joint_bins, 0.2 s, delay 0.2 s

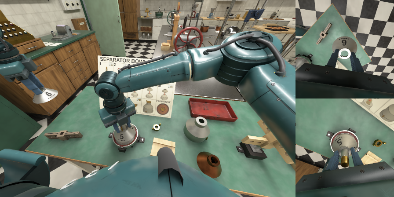R joints 104 -12 -103 90 104 -75 58, 313 146 983, 0 0 -100, 66 -75 0, 37. L joints 114 87 -96 95 -87 106 -43, 373 513 1091, 2 -1 -100, 78 63 1, 37. Torso joints 423. Base. Camera 111 13 1355, 71 11 -69, 15 -99 0

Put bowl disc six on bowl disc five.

128 128 128 128 128 128 128 184 128 128 128 128 128 128 128 63 128 128 128 128
